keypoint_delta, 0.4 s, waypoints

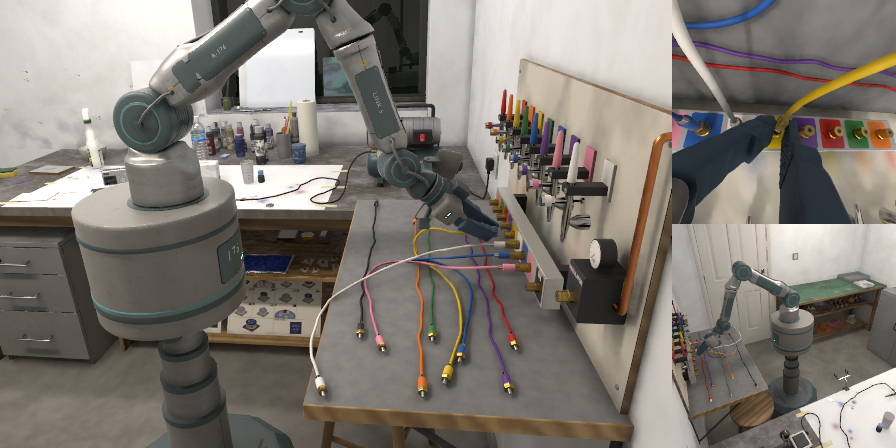R 313 426 973, 80 60 6, 11 -24 96, 12. Base. Camera 1363, -2 38 92, 100 4 0

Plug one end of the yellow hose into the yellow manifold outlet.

R510500498501496510499501491 B500500500
